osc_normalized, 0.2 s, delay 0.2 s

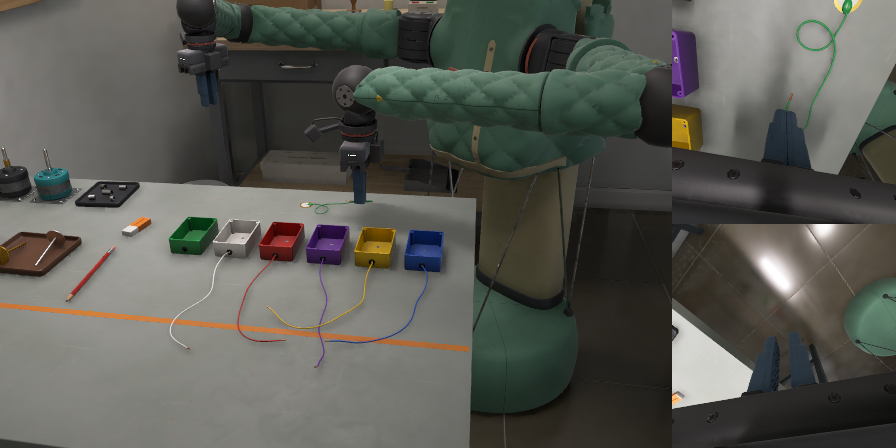R 703 -315 145, 0 0 -100, -98 -18 0, 12. L 651 164 42, 0 0 -100, -79 -61 0, 0. Camera 1377 1035 569, -54 -71 -46, -78 62 -4

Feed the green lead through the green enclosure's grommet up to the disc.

[0.000, 0.000, 0.000, 0.000, 0.000, 0.000, 0.78, 0.132, -0.125, 0.118, 0.000, 0.000, 0.260, 1.00]
